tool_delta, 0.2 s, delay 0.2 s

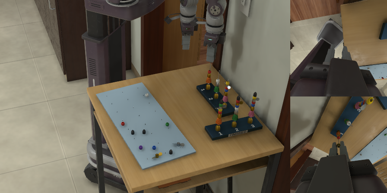R 270 966 1543, 0 100 0, -39 0 -92, 12. L 187 1030 1751, -1 100 1, 2 1 -100, 26. Camera 1937, 0 60 80, 100 -1 0

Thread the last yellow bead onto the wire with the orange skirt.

R500501537500500500497 L500500500500500500500
